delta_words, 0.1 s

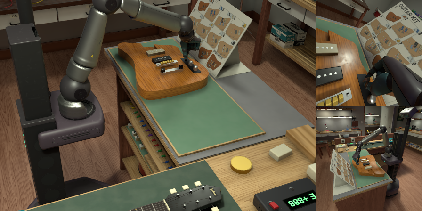R 150 892 1639, 1 100 4, 37 -4 93, 0, tips 15 38 124, 17 57 125, 7 45 63, -10 43 56, -22 42 51. Base. Camera 1831, 1 58 81, 100 -2 0

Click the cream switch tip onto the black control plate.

R left 1 down 10 tipaway 0t505530485i505469483m500500500r500500500l500500500 B500500500
